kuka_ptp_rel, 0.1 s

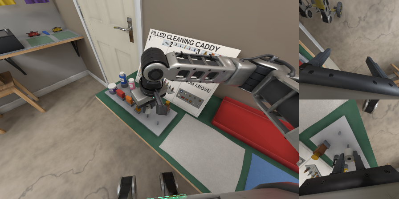R joints 80 23 -82 116 75 -93 62, 372 -19 83, 15 8 -98, -47 88 0, 27. L joints -64 83 91 122 102 -115 27, 273 419 206, 0 0 -100, 0 100 0, 110. Torso joints 343. Base. Head -5 48. Camera 119 -7 414, 67 -6 -74, -9 -100 0

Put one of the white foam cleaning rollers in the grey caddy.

R: PTP_REL {A1 -0.11, A2 0.08, A3 -0.08, A4 -0.03, A5 -0.14, A6 0.11, A7 -0.09}
R: GRIP(24.2)
